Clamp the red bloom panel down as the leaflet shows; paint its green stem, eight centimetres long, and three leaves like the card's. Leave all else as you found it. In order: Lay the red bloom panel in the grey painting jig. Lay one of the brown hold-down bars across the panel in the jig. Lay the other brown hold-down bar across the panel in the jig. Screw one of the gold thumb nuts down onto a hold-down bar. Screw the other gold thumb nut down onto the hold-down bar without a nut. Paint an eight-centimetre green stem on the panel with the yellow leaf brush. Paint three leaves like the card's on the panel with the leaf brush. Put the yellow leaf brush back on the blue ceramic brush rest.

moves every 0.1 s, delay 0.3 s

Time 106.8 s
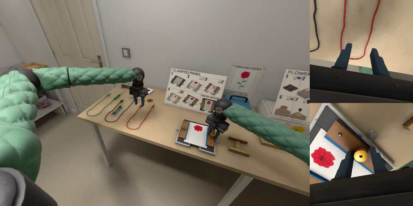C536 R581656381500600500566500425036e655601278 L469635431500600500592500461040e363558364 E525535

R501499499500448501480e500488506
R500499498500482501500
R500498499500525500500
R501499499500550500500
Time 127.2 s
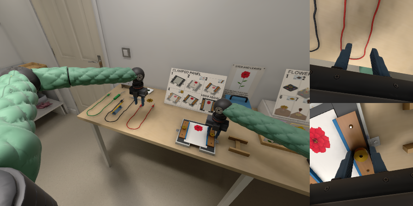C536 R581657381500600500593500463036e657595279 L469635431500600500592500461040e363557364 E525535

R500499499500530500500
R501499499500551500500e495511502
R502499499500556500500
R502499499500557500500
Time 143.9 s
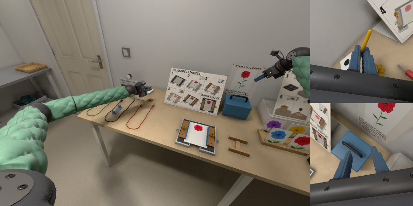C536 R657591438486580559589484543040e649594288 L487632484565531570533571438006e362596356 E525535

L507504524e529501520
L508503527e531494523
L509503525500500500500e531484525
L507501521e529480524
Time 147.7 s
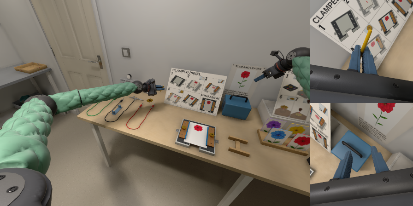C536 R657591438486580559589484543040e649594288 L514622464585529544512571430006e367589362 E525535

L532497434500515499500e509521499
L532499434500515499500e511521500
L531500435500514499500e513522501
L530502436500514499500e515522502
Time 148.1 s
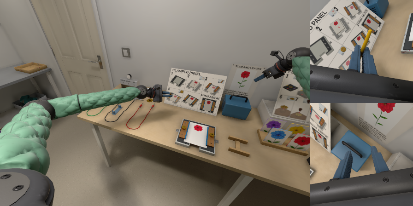C536 R657591438486580559589484543040e649594289 L526621437592528527499571429006e365593360 E525535

L530503435500514499500
L529504435499514499500
L528507436499514499500
L527510440500513499500
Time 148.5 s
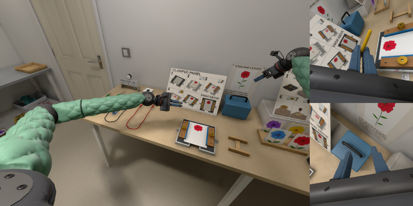C536 R657591438486580559589484543040e649594289 L539622410596527507486571431006e367599359 E525535

L525513445500512499500
L518517459500509499500e520523501
L512519472500506500500e516521499
L506516485500503500500e512517498
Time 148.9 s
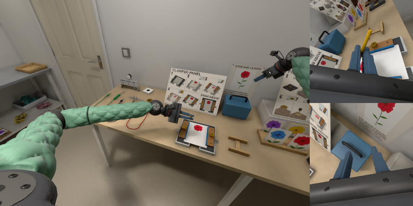C536 R657591438486580559589484543040e649594289 L550626384596525488474571434006e373607360 E525535

L502510494e508514497
L500504498
hold
hold
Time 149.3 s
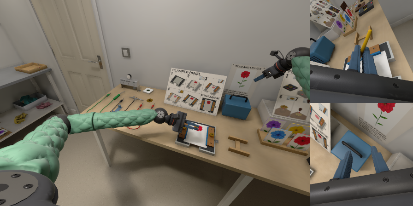C536 R656591438486580559589484543040e648594289 L554633375595524481469571436006e378614359 E525535

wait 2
L500502499
L500506499
L500508499
L500506499
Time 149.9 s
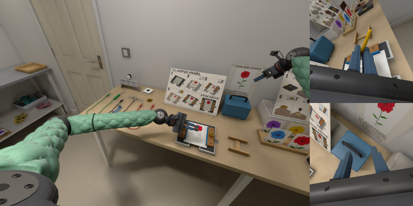C536 R657591438486580559589484543040e649594289 L554635375595524481469571436006e378615359 E525535

L500505499
hold
L501501499
hold
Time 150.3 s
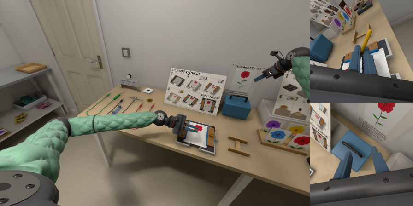C536 R656591438486580559589484543040e649594289 L554638375595524481469571436006e378618358 E525535

hold
hold
hold
L500500498
L499500496
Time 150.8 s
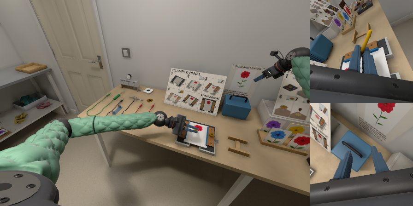C536 R657591439486580559589484543040e649594289 L554638375595524481470571437006e379619357 E525535

L498500494
L498499492
L497499491
L497499491
L498499492
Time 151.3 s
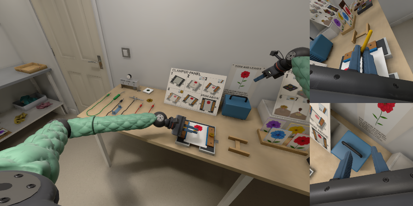C536 R656591438486580559589484543040e648594289 L554639374595524482470571437006e378618357 E525535

L498499492
L498499492
L498499492
L498499492
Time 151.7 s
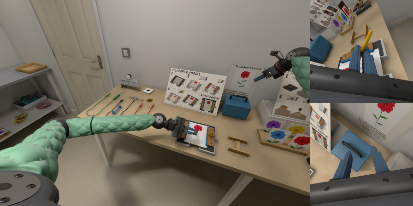C536 R657591438486580559589484543040e649594289 L553639371595524481470571437006e376618356 E525535

L497499491
L497499491
L497499492
L498499492
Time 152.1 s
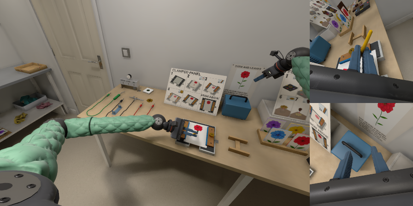C536 R657591438486580559589484543040e649594289 L552639368595524482470571437006e375617356 E525535

L498499492
L498499491
L498499491
L498499492e502499502
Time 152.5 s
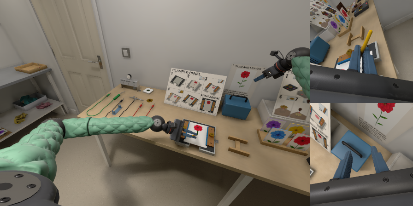C536 R657591438486580559589484543040e649594289 L550639365595524482470571437006e373616355 E525535

L498499492
L498499492
L498499492
L497499492
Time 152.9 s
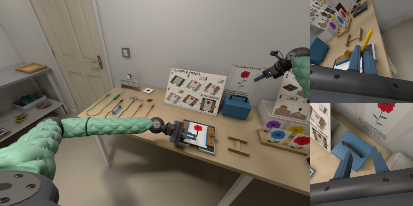C536 R657591438486580559589484543040e649594289 L549639362595524481470571437006e372615355 E525535

L497499492
L498499492
L498499492
L498499491
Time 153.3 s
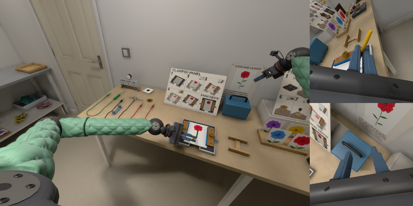C536 R657591438486580559589484543040e649594289 L548639360595524481470571437006e371614355 E525535

L498499491
L498499491
L498499492
L499499493
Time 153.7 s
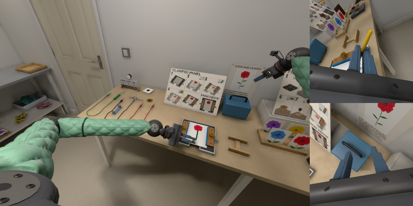C536 R657591438486580559589484543040e649594289 L547639357595524481470571437006e370613355 E525535

L499499495
hold
hold
hold
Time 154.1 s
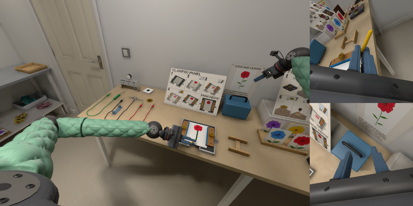C536 R657591439486580559589484543040e649594289 L546639355595524481470571437006e369612354 E525535

L501498498
L501496498
L500489498
L500482499
L499475505500499500500
L496472514500497500500
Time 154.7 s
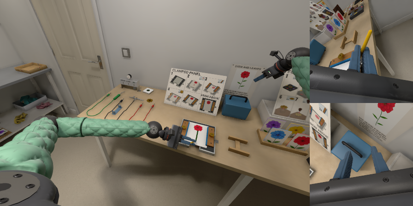C536 R657591439486580559589484543040e649594289 L546638354595524481469571436006e368611355 E525535

L491474529501494501500e494481505
L486479543501491501500e491481502
L482484554501490501500e490485499
L480488561500488500500
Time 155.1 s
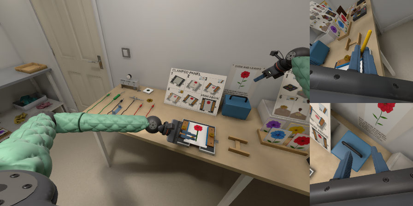C536 R657591438486580559589484543040e649594289 L545629358595524483471570435006e367605356 E525535

L479490563500488500500
L478491564501487501500
L478493564501487501500
L479495563501487501500
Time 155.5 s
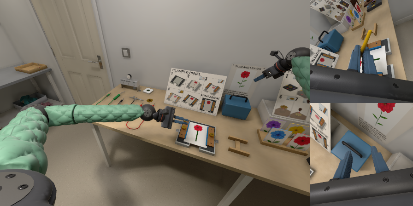C536 R657591438486580559589484543040e649594289 L538623380597526497479571432006e361597356 E525535

L479497563500487501500
L478497564500487501500e506494507
L478498563500488501500e508495508
L478498563501488501500
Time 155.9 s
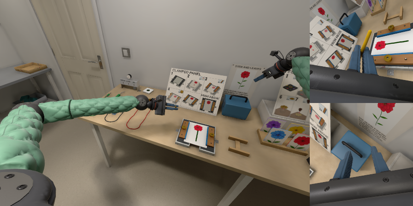C536 R657591438486580559589484543040e649594289 L529620404596526512489571430006e358592354 E525535

L478499563501487501500
L478501563500487501500
L478502564500487501500
L478503562500487501500
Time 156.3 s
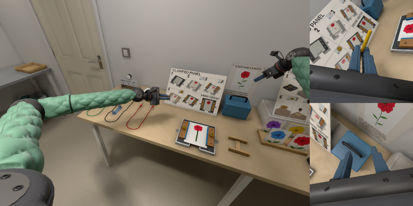C536 R657591438486580559589484543040e649594289 L520620432592528528501570429006e358589356 E525535

L478503561500487501500e522501516
L478505561500488501500e525502517
L478507561501488501500e528504518
L477509561500487501500e531508518
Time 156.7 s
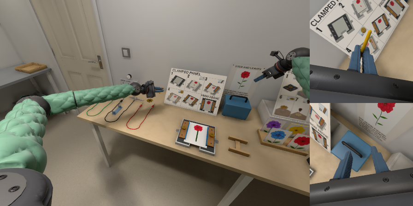C536 R657591438486580559589484543040e649595289 L509622463584529546514571431006e363588360 E525535

L479511557500488501500
L482513550500489501500
L486517538500491501500
L491518524500494501500
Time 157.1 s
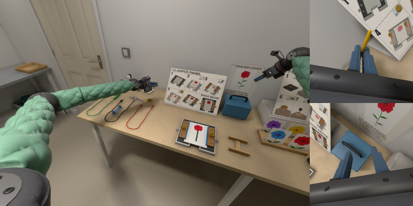C536 R657591438486580559589484543040e649594288 L500625486576529558524571433006e371587365 E525535

L496516510
L500510501
hold
L502499496
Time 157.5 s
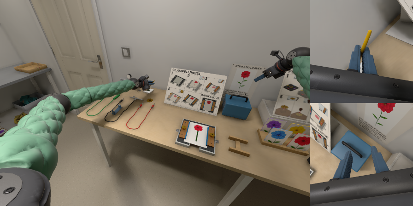C536 R657591438486580559589484543040e649594288 L492633507566531568533570437006e380592369 E525535

hold
L502497496
hold
hold
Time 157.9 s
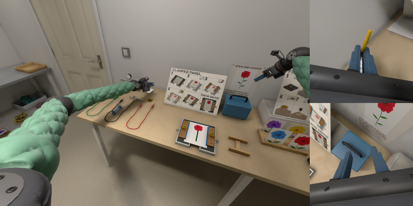C536 R657591438486580559589484543040e649594288 L491636509566531569533571437006e381594369 E525535

L501499497
L501502498
L502504498501499500500
L502504499
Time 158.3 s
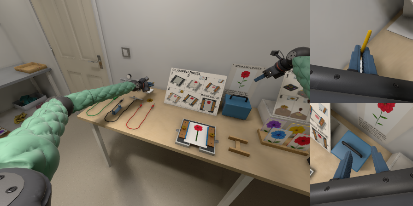C536 R657591438486580559589484543040e649594288 L492636509566531569533571437006e381594369 E525535

L501503498
L501502497
L501499497
L502499497
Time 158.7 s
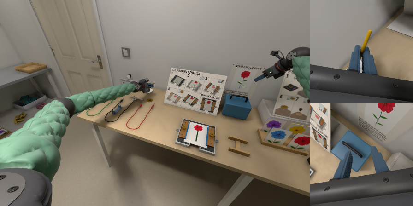C536 R657591438486580559589484543040e649594288 L492639509565530569533571438006e382596369 E525535

hold
hold
hold
hold
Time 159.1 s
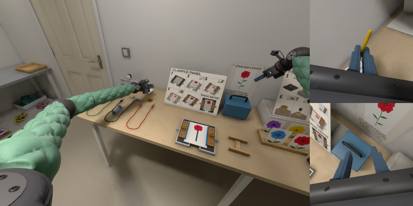C536 R657591438486580559589484543040e649594288 L492640509565530570533571438006e383598369 E525535

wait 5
L501497497
L501495497
L501490497
L502483496
L505474490500501500500e503487506
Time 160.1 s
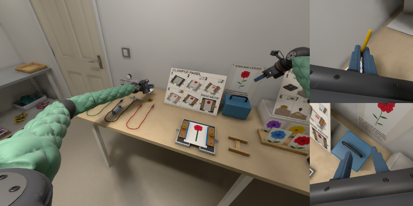C536 R657591438486580559589484543040e649594289 L492640509565530570533571438006e383598369 E525535

L508470482500502500500e498485503
L515470466500504498500e492489499
L523475451501507497500e488496495
L528480441501508496500e487503492
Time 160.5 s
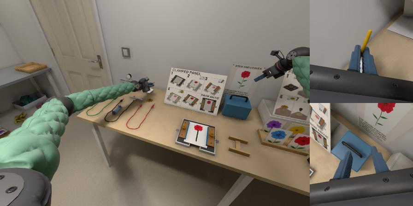C536 R657591438486580559589484543040e649594288 L492635508566530569533571438006e381593369 E525535

L531484434501509496500e487508490
L532489430501510495500e489512489
L532491429500510495500e491513490
L533492430500510495500
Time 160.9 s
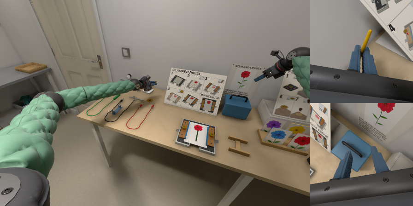C536 R657591438486580559589484543040e649594288 L498626495571527565531570436006e372588366 E525535

L533494430501510495500
L532496432501510495500
L532497432500510495500
L532497431499510495500
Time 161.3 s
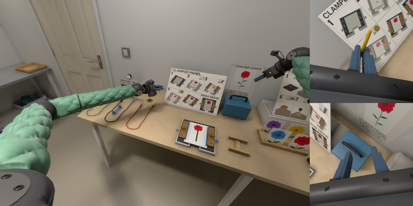C536 R657591438486580559589484543040e649594288 L512621465582522553526569432006e366595359 E525535

L531498432499510495500
L530499432500510495500
L531500432500510495500e509513500
L530502433499510495500
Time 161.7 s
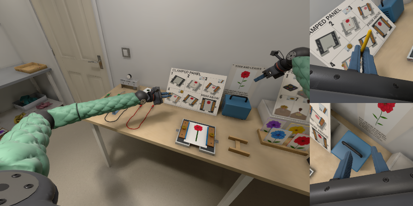C536 R657591438486580559589484543040e649594289 L522621441589516543522568430006e363605354 E525535

L529503434499510495500
L530505433499510495500
L530507433499510496500
L527510437499509496500
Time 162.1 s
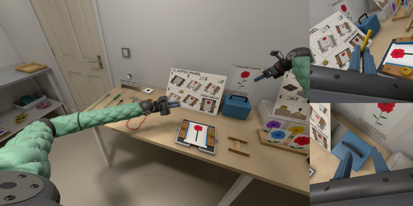C536 R657591438486580559589484543040e649594289 L534621414595510530516566426006e365614350 E525535

L524513442499509496500
L519516455499507497500
L513518469499505498500
L507516482
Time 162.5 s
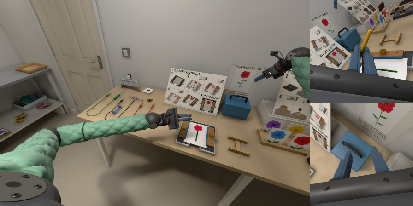C536 R657591438486580559589484543040e649594289 L546624387599504516510564423006e370625347 E525535

L502510494
L501505498
hold
hold
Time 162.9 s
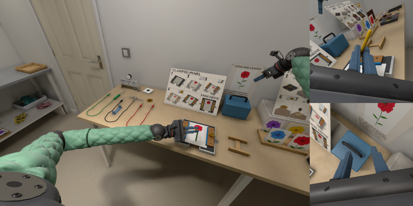C536 R657591439486580559589484543040e648594289 L553632371600500508506562422006e373629347 E525535

hold
L500502497
L499505497
L499506497
L500505498
